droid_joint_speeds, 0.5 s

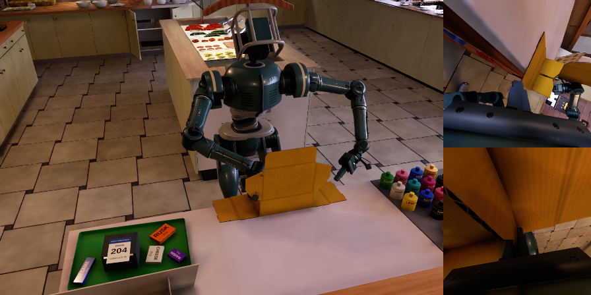R joints 70 28 -96 82 96 -88 55, 392 -123 785, -45 1 -90, -3 -100 0, 2. L joints 15 79 -61 94 165 -38 -32, 365 322 771, 38 -77 -52, 22 -47 86, 0. Torso joints 387. Base. Camera 1646 -544 1790, -84 20 -50, 24 97 -2

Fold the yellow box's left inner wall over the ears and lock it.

[0.00, 0.00, 0.00, 0.00, 0.00, 0.00, 0.00, 1.00, -0.26, -0.20, 0.29, -0.18, -0.01, -0.06, -0.07, 1.00, 0.000, 0.000, 0.000, 0.000]
